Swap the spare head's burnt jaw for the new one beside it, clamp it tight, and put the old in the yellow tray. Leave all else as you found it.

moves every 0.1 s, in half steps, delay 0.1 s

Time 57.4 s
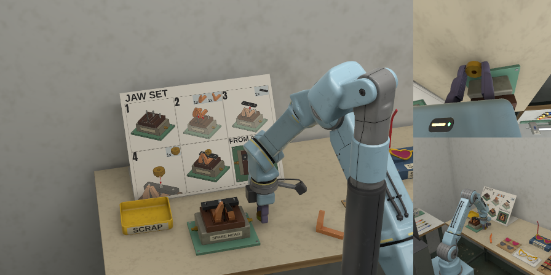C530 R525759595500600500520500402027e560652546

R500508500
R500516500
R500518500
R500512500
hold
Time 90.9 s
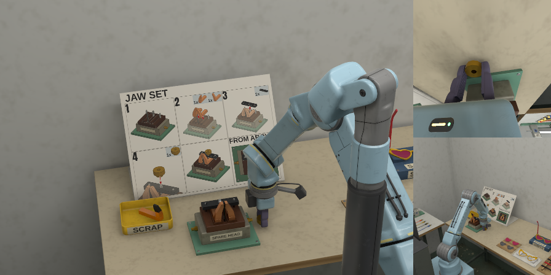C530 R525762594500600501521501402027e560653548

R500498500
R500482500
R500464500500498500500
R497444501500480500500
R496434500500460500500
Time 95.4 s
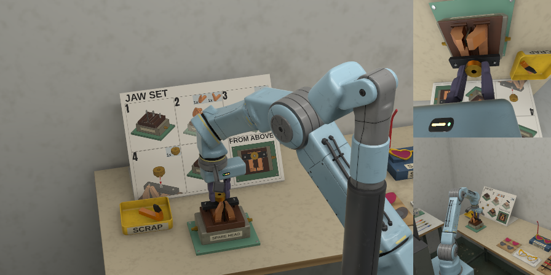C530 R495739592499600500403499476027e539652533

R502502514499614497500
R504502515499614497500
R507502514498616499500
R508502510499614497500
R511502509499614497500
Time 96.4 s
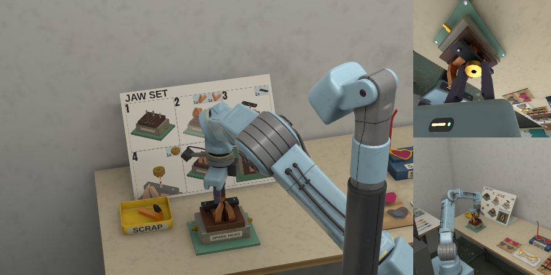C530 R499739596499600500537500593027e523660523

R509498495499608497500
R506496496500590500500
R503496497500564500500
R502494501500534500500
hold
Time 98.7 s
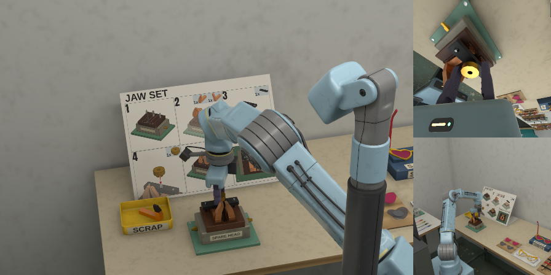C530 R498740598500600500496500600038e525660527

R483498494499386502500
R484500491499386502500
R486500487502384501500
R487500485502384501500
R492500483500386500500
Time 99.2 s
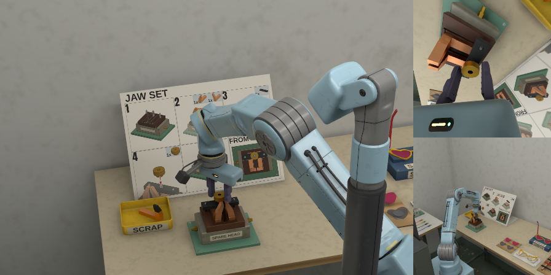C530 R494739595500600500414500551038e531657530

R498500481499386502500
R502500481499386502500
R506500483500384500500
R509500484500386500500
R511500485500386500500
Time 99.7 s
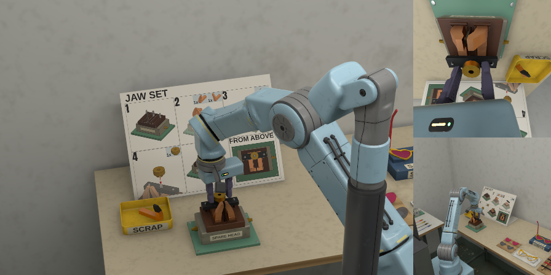C530 R494739590500600499421500438038e541652535

R514500489501386503500e531488510
R518500490499386502500
R520500496500386500500
R520500500499388502500
R516500503499390502500
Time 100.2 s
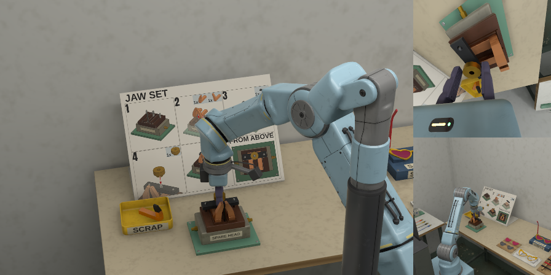C530 R499739588500600499518499402038e551650539

R515500507501394503500
R513500510501396503500
R514500513500396500500
R510500516500396500500
R506500516499396502500
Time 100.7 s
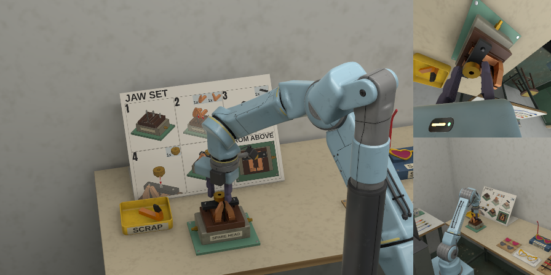C530 R502739591500600500588500453038e558651544

R501500516499398502500
R496500514500408500500
R491502509500424500500
R494500504500456500500
hold
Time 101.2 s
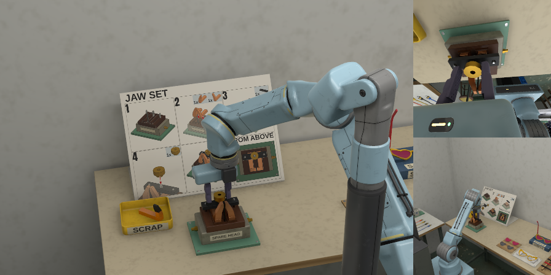C530 R501739594500600500594500534038e562655550

R500500500
hold
R500500500500500500462
hold
hold
hold
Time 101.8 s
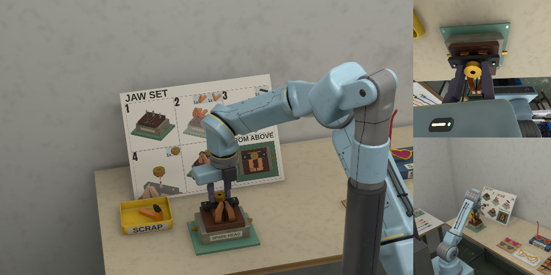C530 R501739594500600500593500536028e562655551

hold
hold
R502500501500506500500
R501500498500532500500
R502500495500562500500
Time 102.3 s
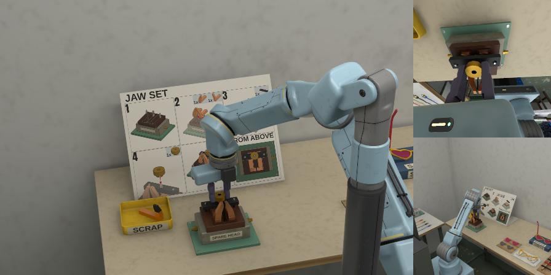C530 R501739594500600500595500532027e562655551

R500502491500586500500
R499502488500600500500
R496502489500604500500
R493502490500606500500
R491502491501606498500
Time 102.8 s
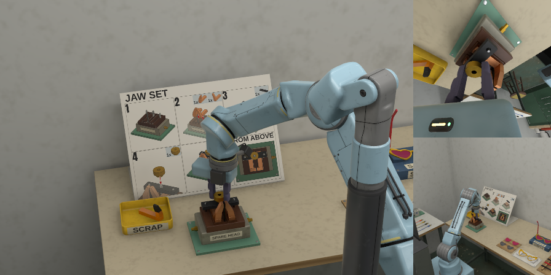C530 R501739591499600500586501448027e558652546

R490502493499608497500
R487502494498610499500
R486502498499610497500
R485502500499610497500
R485502504498612499500e460504477
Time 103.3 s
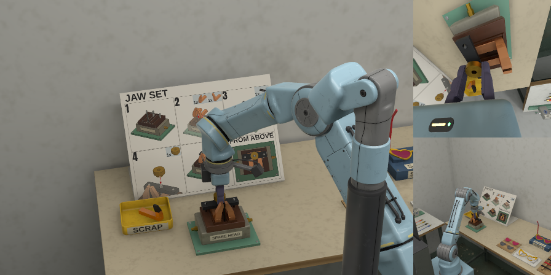C530 R498739589499600500489500401027e549650538

R486502507498616499500e459508479
R487502509498616499500
R488502512498616499500
R492502514498614499500
R493502515498614499500
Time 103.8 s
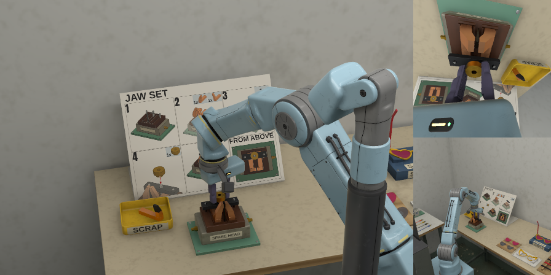C530 R495739591499600500411499455027e541652534

R497502516498614499500
R499502517498616499500
R501502516498616499500
R504502515499616497500
R508502512499616497500
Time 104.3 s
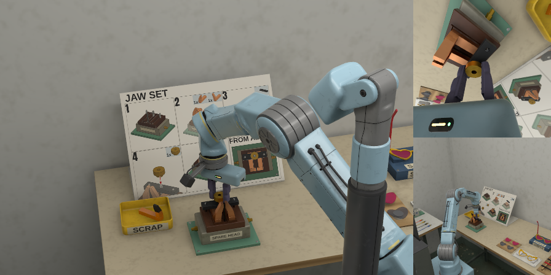C530 R495740595499600500426500567027e531656529

R510502511499616497500
R512502508498614499500
R513502506498616499500
R513502501499616497500
R512500499499614497500e462522474
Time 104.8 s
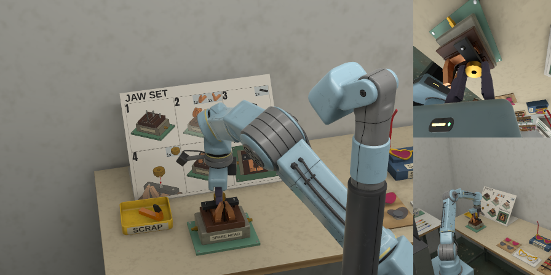C530 R498740596499600500515500599027e525659525

R511500496498616499500
R509500495500610500500
R505500494498592499500
R502500496498566499500
R500500500500532500500
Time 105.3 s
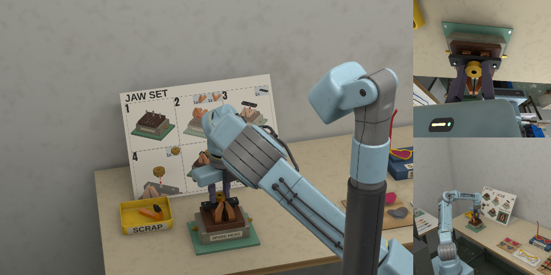C530 R501740594499600500590501544027e516664518

R499500502
hold
R499500502500500500500
R500500500
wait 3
R500500500500500500511
hold
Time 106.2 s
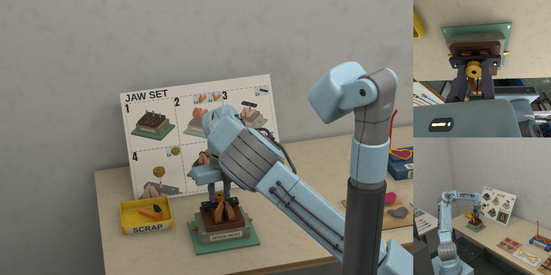C530 R501740594499600500593501536027e515665517

hold
hold
R499500502500490500500
R500500509500462500500
R499500513500432500500
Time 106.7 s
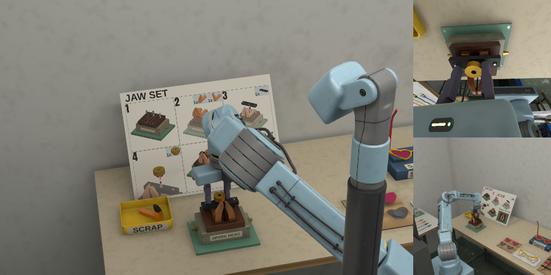C530 R501740594500600500591500542038e516664519

R493502515500406500500
R490500513502390501500
R487500509499386502500
R482498505499384502500
R481500502502386501500
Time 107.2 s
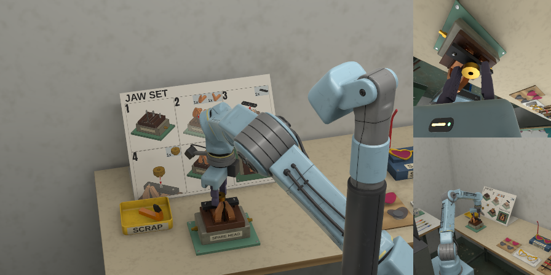C530 R499740597500600500528500596038e523661525

R482500496502386501500
R484500493500386500500
R485500489500384500500
R487498485499386502500
R490500482499386502500
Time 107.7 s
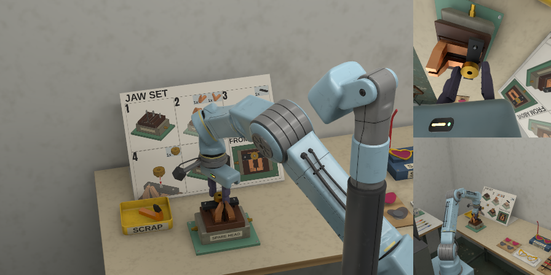C530 R494740596500600500427500569038e531657530

R495500482500386500500
R499500482500386500500
R504500482500384500500
R507500484502384501500
R510500483501384503500
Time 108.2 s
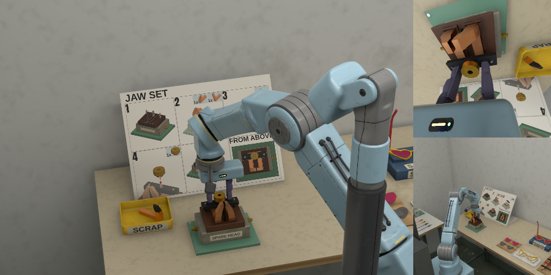C530 R494740591500600500410500457038e541652534

R513500486499386502500
R515500491500386500500
R518500495500386500500e530492512
R519500498499388502500
R518500499499388502500
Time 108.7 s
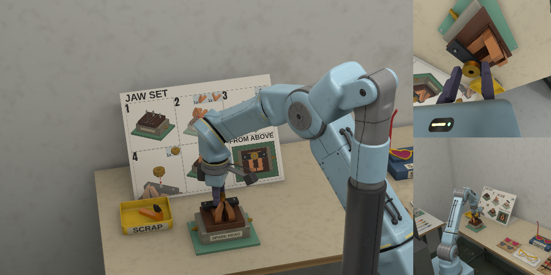C530 R497740588500600500486500401038e548650537

R517500506501390503500
R516500509502392501500
R514500513500394500500
R509500513500394500500
R506500516499396502500
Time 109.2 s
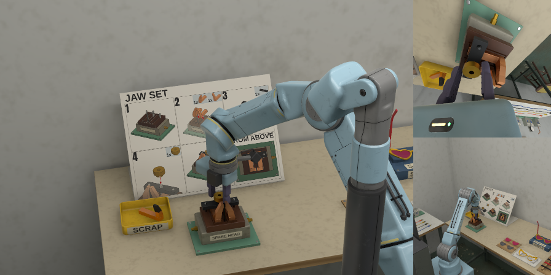C530 R502740590500600500584500446038e558651545

R504500515499396502500
R500502515499404502500
R492500512500416500500
R492500507500444500500
R497500503500476500500
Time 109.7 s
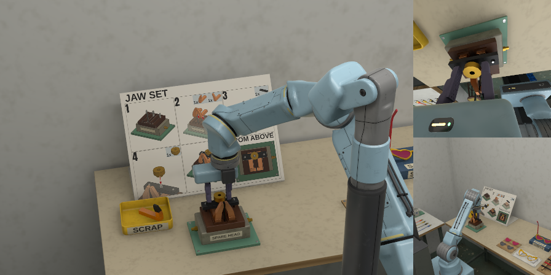C530 R501740594500600500595500531038e562655551

hold
R498500499500500500500
R500500500500500500462
hold
hold
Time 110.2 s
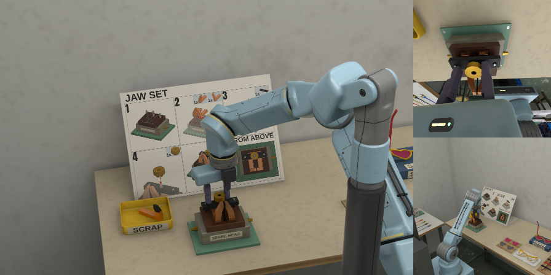C530 R501740594500600500593500536037e562656551

hold
hold
hold
hold
R501500498500520500500
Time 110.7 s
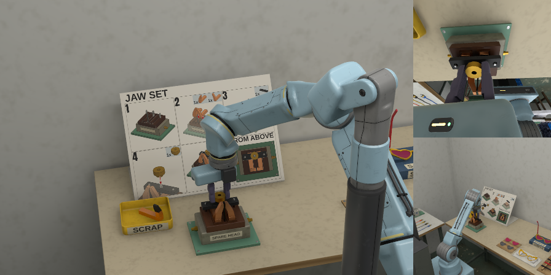C530 R501740594500600500593500536027e562655551

R502500495500550500500
R502500490500578500500
R499500488500596500500
R497500488501602498500
R494500489499604497500
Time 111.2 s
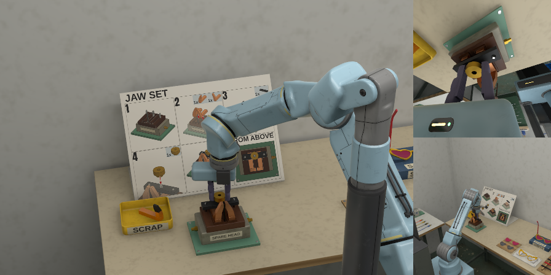C530 R501740592499600500599501483027e560653548

R492500490498606499500
R489500491499608497500
R486500492499610497500
R485500495499610497500
R483500499498610499500
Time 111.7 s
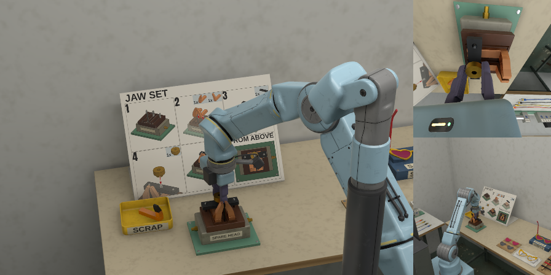C530 R499740590499600500528500404027e551650540

R484500501498612499500
R482500505498614499500
R483500508498616499500
R486500511498614499500
R489502515498614499500e460514482
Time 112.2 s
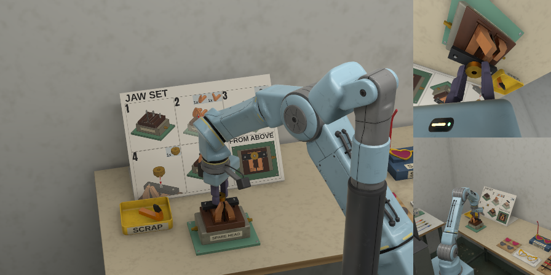C530 R496740590499600500429499430027e543652535

R491502516501616498500e460514482
R494502517501614498500e465514486
R496502518501616498500
R501502518499614497500
R503502517499616497500
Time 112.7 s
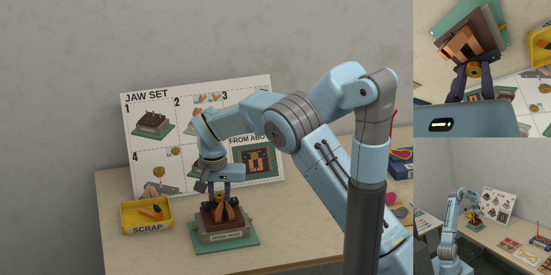C530 R495740593499600500402499521027e535654531

R507500514501614498500
R509500513501614498500
R511500509499614497500
R513500506498614499500
R514500504498616499500
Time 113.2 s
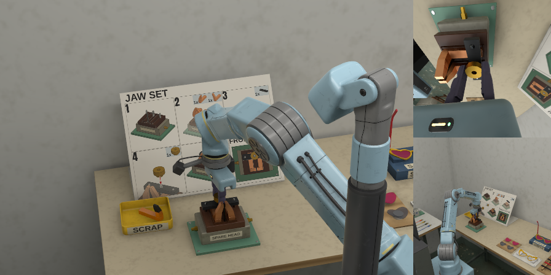C530 R497740596499600500474500597027e527658527

R513500500498616499500
R512500497498614499500
R511500494498612499500
R508500493498598499500
R505500494498578499500e470524480
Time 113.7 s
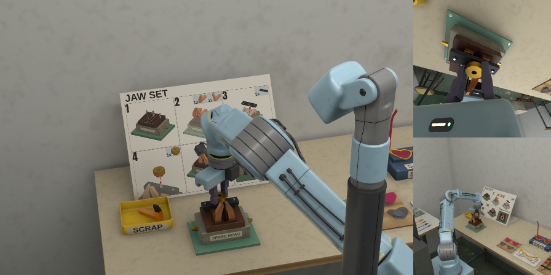C530 R500740595499600500574500568027e519662520

R502500496498546499500
hold
hold
R500500500498500499511
hold
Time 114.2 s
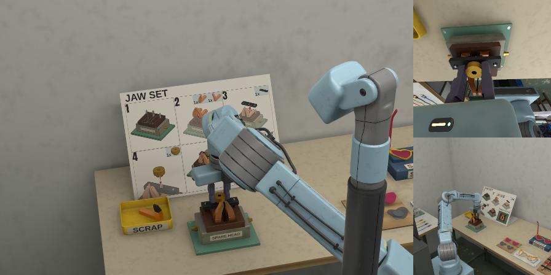C530 R501740594499600500593501536027e515665517

hold
hold
R499500502500494500500
R499502506500468500500
R499502511500438500500
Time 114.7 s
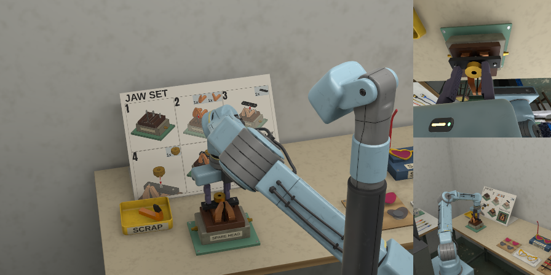C530 R501740594500600500592500540038e516665519

R497500512502410501500
R492498514501392503500
R486498511499386502500
R483500508500384500500
R480500500502384501500
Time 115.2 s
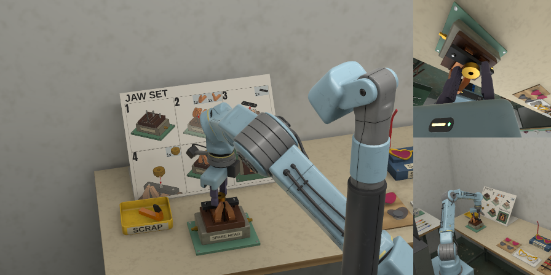C530 R499740597499600500533501594038e523661525

R482500496500384500500
R483500494500384500500
R484500491499386502500
R489500486499386502500
R492500483500386500500
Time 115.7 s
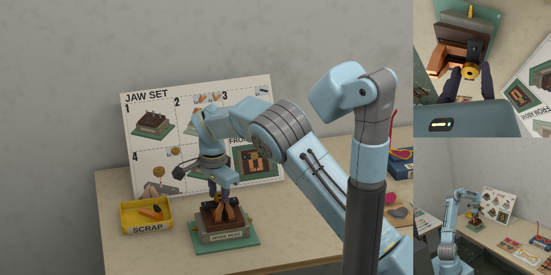C530 R494740596499600500423500564038e532657531

R493500481502384501500
R498498481501384503500
R502500481499384502500
R506500483500386500500
R509500484502384501500
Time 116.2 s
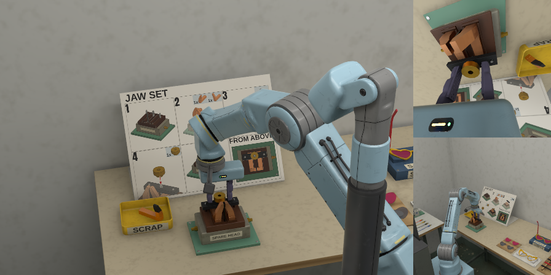C530 R493740592499600500404499472038e539653534

R513500486500384500500
R516500490500384500500
R517500492499388502500
R519500498499390502500
R519500502502390501500e530496516
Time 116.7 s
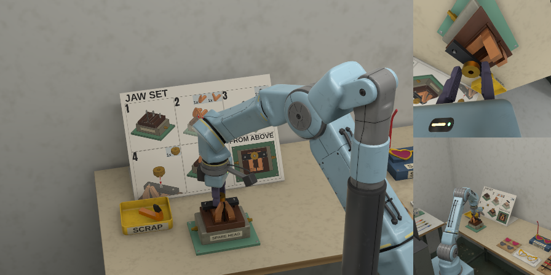C530 R497740588500600500482500402038e548650538

R517500506501390503500e528498515
R515500507499390502500e530504520
R515500511500392500500
R511500514500396500500
R507500514499396502500
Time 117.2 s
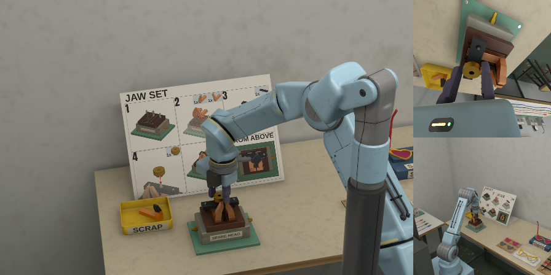C530 R501740590500600500576500435038e557651543

R503502517499396502500
R500500515500402500500
R494500513500412500500
R492500507499436502500
R497500503499468502500
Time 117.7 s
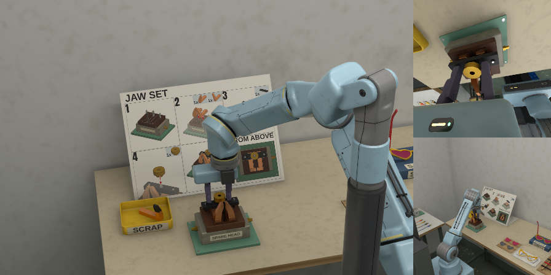C530 R502740594500600500597500523038e562655550

R499500502500492500500
hold
hold
R500500500500500500462
hold
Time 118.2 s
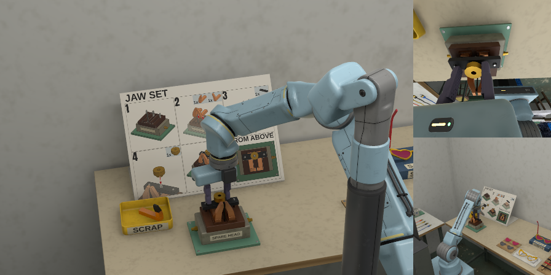C530 R501740594500600500593500536038e562656551

hold
hold
hold
hold
R501500498500516500500
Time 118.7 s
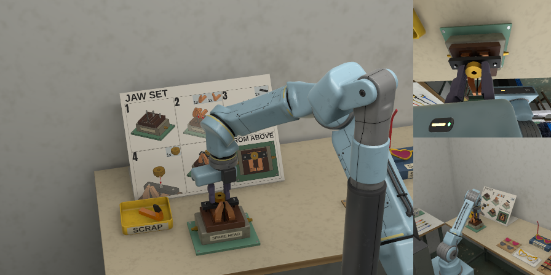C530 R501740594500600500593501536027e562656551

R502500495500544500500
R502500492500572500500
R499500488501592498500
R497500488501600498500
R494500489499604497500
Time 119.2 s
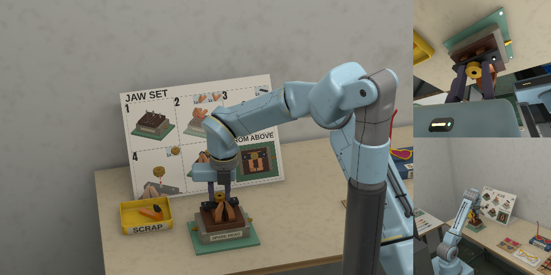C530 R501740593499600500599501488027e560653548

R492500490499604497500
R489500491499606497500
R488500492499606497500
R485500495499606497500
R484500497498608499500
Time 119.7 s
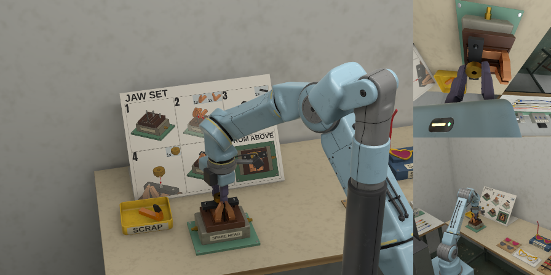C530 R500740590499600500543500410027e553651542

R484500501498610499500
R483500503498614499500
R483500508498614499500
R484500510498612499500
R487500514499614497500
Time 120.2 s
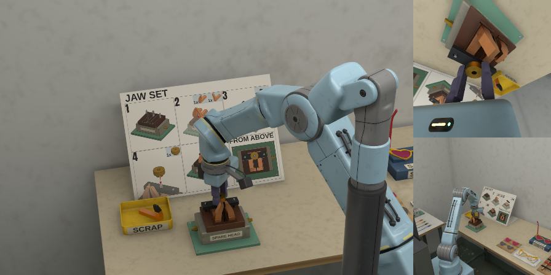C530 R496740590499600500442499419027e545651536

R491500516501612498500
R493500516501612498500
R496500518501614498500
R501500518501614498500
R503500517501612498500e464516483
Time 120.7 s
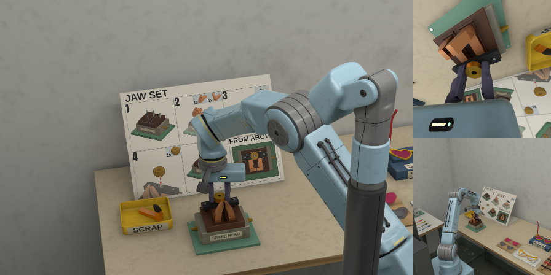C530 R495740593499600499401499514027e536654532

R506500516501612498500
R509500513499614497500
R510500511499614497500
R512500508499614497500
R514500504498614499500
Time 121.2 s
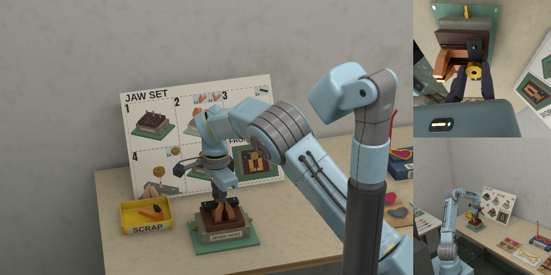C530 R497740596499600500476500597027e526658526

R513500501498614499500
R512500497498614499500
R511500494498616499500
R510500493498614499500
R507500490498612499500
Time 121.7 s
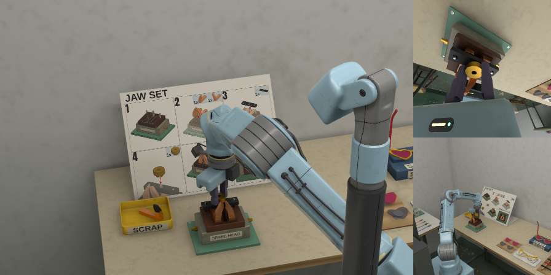C530 R500741595499600500568500574027e520662521

R504500491498600499500
R502500492498584499500
R499500493498566499500e469530481
R498500495498552499500e464540482
R497500497498542499500e465544484
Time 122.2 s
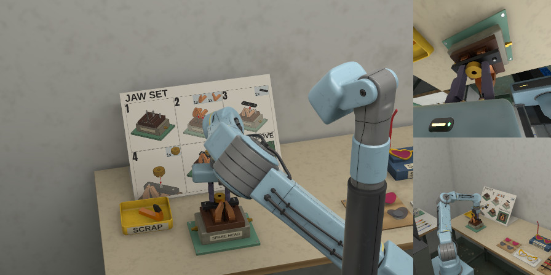C530 R501741593499600500600501498027e511669515

R497500497500536500500e469542486
R496500498500526500500
R496500498500518500500e485524495
R496500498500512500500
R496500498500510500500e490516498
